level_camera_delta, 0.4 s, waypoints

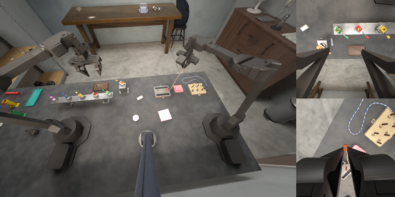R 262 509 571, 2 100 1, 72 -1 -70, 6. L -313 419 415, 3 100 -1, -100 3 -4, 66. Camera 653, 0 86 51, 100 0 0

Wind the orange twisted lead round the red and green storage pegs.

R414481531504445501495 L500500500500500500500
